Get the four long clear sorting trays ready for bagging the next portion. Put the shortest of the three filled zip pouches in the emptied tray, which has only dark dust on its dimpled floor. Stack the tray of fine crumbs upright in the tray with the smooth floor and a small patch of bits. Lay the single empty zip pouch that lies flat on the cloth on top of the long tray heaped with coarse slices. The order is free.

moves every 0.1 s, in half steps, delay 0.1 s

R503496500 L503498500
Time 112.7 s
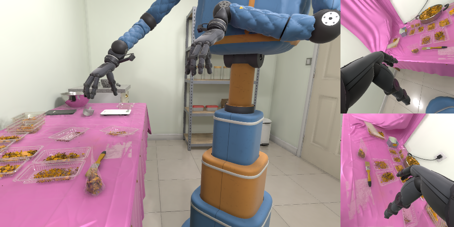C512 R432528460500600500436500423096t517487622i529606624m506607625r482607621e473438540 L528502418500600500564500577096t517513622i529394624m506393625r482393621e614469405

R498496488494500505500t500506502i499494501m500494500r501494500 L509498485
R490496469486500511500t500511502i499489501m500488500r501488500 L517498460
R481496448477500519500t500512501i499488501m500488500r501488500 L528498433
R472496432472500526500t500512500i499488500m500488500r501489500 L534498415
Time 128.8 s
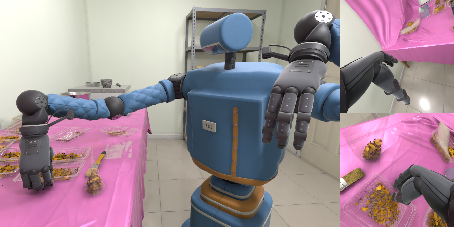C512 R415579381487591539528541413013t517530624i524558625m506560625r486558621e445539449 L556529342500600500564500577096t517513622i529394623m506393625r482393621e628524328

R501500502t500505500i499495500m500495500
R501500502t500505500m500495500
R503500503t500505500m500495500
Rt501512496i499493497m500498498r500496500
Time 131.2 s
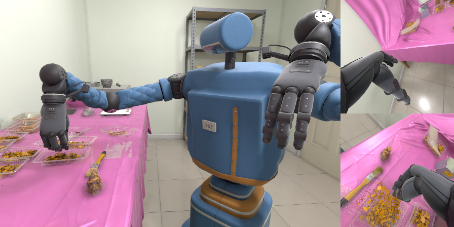C512 R419561404491592539517540410000t517538623i524551624m506550623r487548621e436537473 L556528342500600500564500577096t517513622i529394623m506393625r482393621e628524328

R523498616500520497500
R523496619500520497500
R523498619502518499500
R521498617502518499500
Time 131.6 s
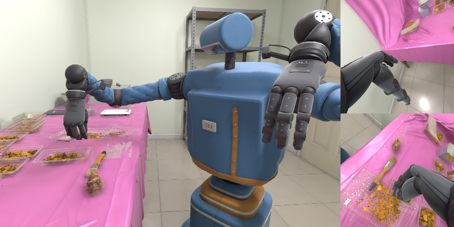C512 R424562429497592540504540408000t517538623i524551624m506550623r487548621e436536501 L556528342500600500564500577096t517513622i529394623m506393625r482393621e628524328

R523498616500518497500
R523498613499518498500
R522496611500518500500e573382614
R522496614502518499500e589382598
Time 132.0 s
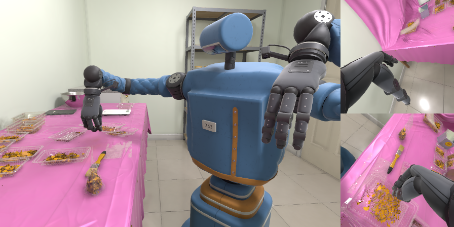C512 R428562455503592540492540409000t517538623i524551625m506550623r487548621e446521531 L556529342501600500564500577096t517513622i529394623m506393625r482393621e628524328

R522498614500518497500
R520510600500516500500
R517520580500514500500
R509526552
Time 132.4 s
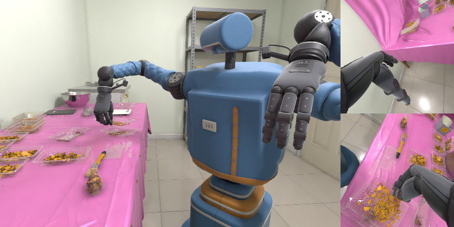C512 R433563478508592539480540411000t517538623i524551624m506550623r487548621e467498549 L556528342501600500564500577096t517513622i529394623m506393625r482393621e628524328

R506526526500504500500
R503518510
hold
hold
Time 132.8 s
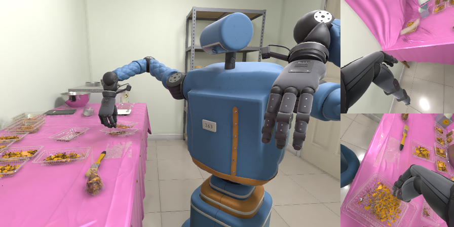C512 R434569486510592539476540411000t517538623i524551624m506550623r487548621e473494552 L556529342501600500564500577096t517513622i529394623m506393625r482393621e628524328

hold
hold
hold
hold
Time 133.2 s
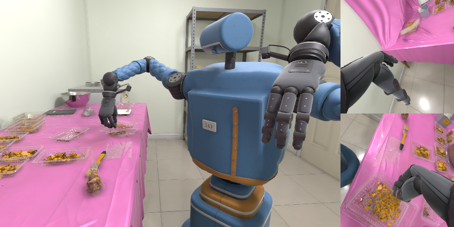C512 R434569486510592539476540412000t517538623i524551624m506550623r487548621e473494552 L556529342501600500564500577096t517513622i529394623m506393625r482393621e628524328

R502496499
hold
Rt506531485
hold
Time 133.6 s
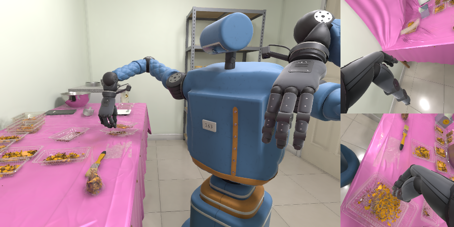C512 R434569486510592539476540412000t517538623i524551624m506550623r487548621e472495552 L556529342501600500564500577096t517513622i529394623m506393625r482393621e628524328

hold
hold
R500508503
R499518506502500499500
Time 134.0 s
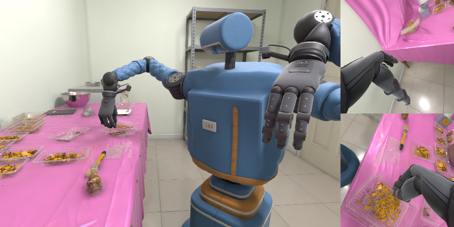C512 R434569486510592539476540412000t517538623i524551624m506550623r487548621e472495552 L556529342501600500564500577096t517513622i529394623m506393625r482393621e628524328

R501520504
R503516503
R501512502
R501510502
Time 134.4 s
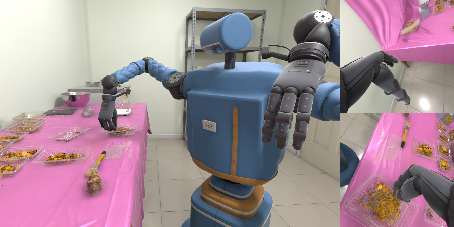C512 R434573486511591539476541412000t517538623i524551624m506550623r487548621e471495551 L556529342501600500564500577096t517513622i529394623m506393625r482393621e628524328

hold
hold
hold
hold
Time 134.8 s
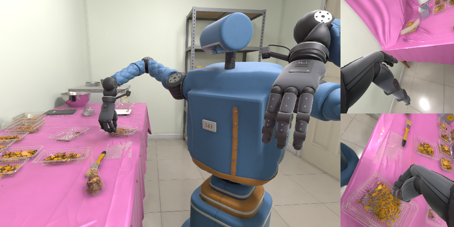C512 R434575486511591539476541412000t517538623i524551625m506550623r487548621e471495551 L556529342501600500564500577096t517513622i529394623m506393625r482393621e628524328

R503498500
hold
hold
hold
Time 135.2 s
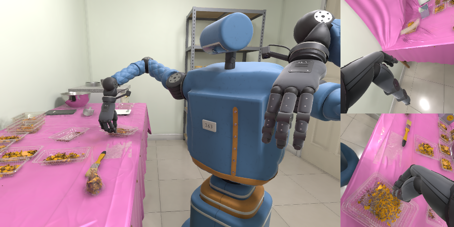C512 R434575486511591539476541412000t517538623i524551624m506550623r487548621e471495551 L556529342501600500564500577096t517513622i529394623m506393625r482393621e628524328

hold
Rt505529486i499482491m500496498
R501496502t502515495i499491497m500498499r500498499
Rt500499500i500500499m500500499r500501500
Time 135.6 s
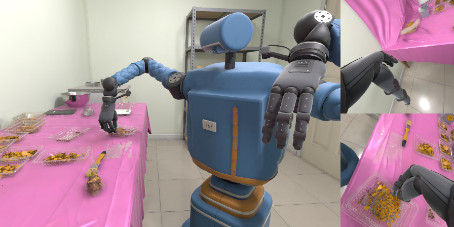C512 R434575486511591539476541412000t517538623i524551625m506550623r487548621e471495551 L556529342501600500564500577096t517513622i529394623m506393625r482393621e628524328

R501496502i500501500m500501500
R501496502t500499499i500502499m500502500r500502500
R502494499t500499499i500502500m500503500r500503500
Rt500498500i500503500m500504500r500504500
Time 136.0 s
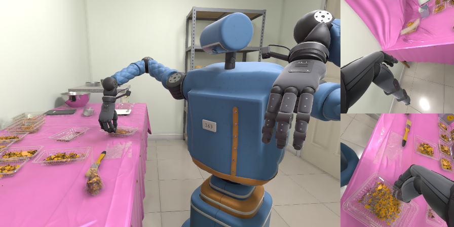C512 R434575487511591539476541412000t517535624i524553625m506551623r487549621e471495551 L556529342501600500564500577096t517513622i529394623m506393625r482393621e628524328

R502496496t500491500i501513500m500510501r499509500
R501496494t500487500i501516500m500514501r498521501
R501494494t500484500i502517500m500519501r498522500
R501492494t500483500i502517500m500515501r498521499
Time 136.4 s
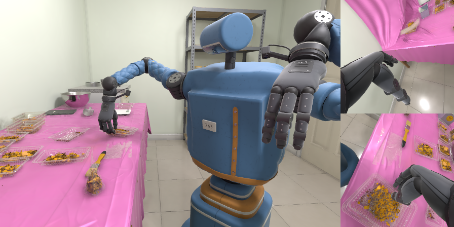C512 R434574485511591539476541412018t517528623i525564624m506561623r486560622e470496551 L556529342501600500564500577096t517513622i529394623m506393625r482393621e628524328

R499484493t500483500i502517500m500517501r499513500
R499474493t500482500i502518500m500518500r498517500
R501458494t500484500i502517500m500520500r498517500
R503446495498498501500t500486500i501514501m500519500r499516499
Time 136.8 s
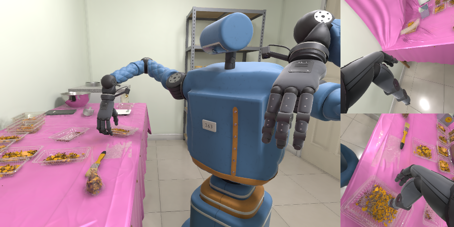C512 R433571484511591539476541412061t517507623i527586625m506583625r484584622e469496550 L556529342501600500564500577096t517513622i529394623m506393625r482393621e628524328

R515452474491490502500t500490500r499511499
R528464449483482504500i500505500r499507500
R541472424474474503500
R550478410467468501500
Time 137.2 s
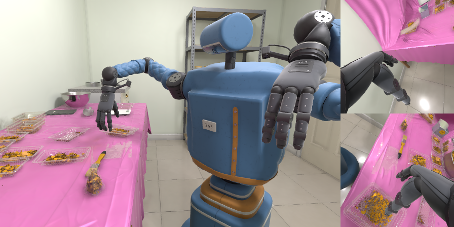C512 R436562477506594534482534408093t517492623i528601625m506602625r483601621e470496551 L556528342501600500564500577096t517513622i529394623m506393625r482393621e628524328

R550486404464464501500
R549498405464464501500
R542524422470472499500
R531546443480482498500
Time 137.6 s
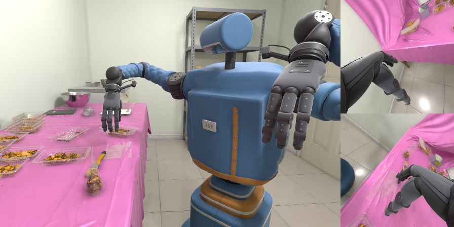C512 R446559456500600510508510401093t517492623i528600625m506602625r482603621e464503548 L556529342501600500564500577096t517513622i529394623m506393625r482393621e628524328

R519554466489490499500
R510548484494496499500
R506528495
hold
